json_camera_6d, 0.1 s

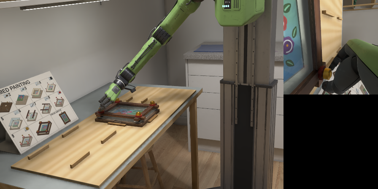R -209 69 1720, -71 66 24, -5 30 -95, 16, tips 15 25 125, 15 69 125, 7 43 74, -10 40 66. Base. Camera 648, -7 -95 -30
{"arm": {"position": [-0.209, 0.069, 1.720], "rotation": [0.701, 0.689, 0.186, -0.046, 0.303, -0.952], "gripper": 0.016, "thumb": [0.015, 0.025, 0.125], "index": [0.015, 0.069, 0.125], "middle": [0.007, 0.043, 0.074], "ring": [-0.010, 0.040, 0.066]}, "base": [0.000, 0.000, 0.000]}

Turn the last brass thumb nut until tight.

{"arm": {"position": [-0.209, 0.068, 1.721], "rotation": [0.701, 0.689, 0.185, -0.047, 0.303, -0.952], "gripper": 0.012, "thumb": [0.015, 0.031, 0.125], "index": [0.015, 0.065, 0.125], "middle": [0.006, 0.044, 0.074], "ring": [-0.010, 0.040, 0.066]}, "base": [0.000, 0.000, 0.000]}
